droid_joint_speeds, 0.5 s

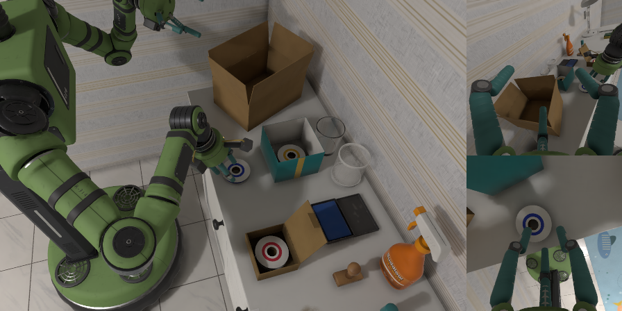R joints 57 57 -63 125 -124 89 51, 467 -220 58, 36 -1 -93, 16 -98 7, 48. L joints 28 23 -7 143 -127 72 14, 463 60 320, 68 -73 -11, -72 -69 12, 102. Torso joints 672. Camera 346 -724 818, 16 58 -80, 96 -27 0

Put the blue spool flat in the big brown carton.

[0.11, -0.27, -0.02, -0.61, 0.43, 0.24, -0.31, 0.53, 0.00, 0.00, 0.00, 0.00, 0.00, 0.00, 0.00, 0.00, 0.000]
